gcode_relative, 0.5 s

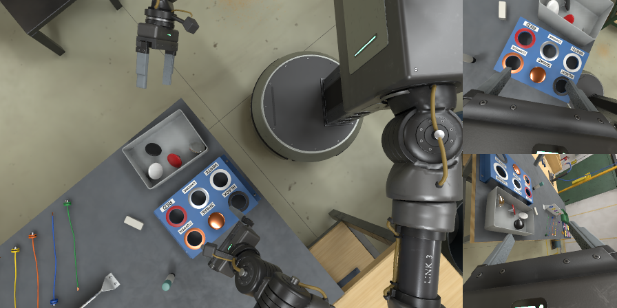R 565 70 208, 22 91 -36, 29 29 91, 110. L 442 439 129, 38 -32 -87, -65 -76 0, 110. Camera 402 293 940, 0 -5 -100, -100 7 0

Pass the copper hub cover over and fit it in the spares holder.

T2 G91 G1 X-9.4 Y7.5 Z33.6 A0.0 B-0.1 C0.1 S110.0
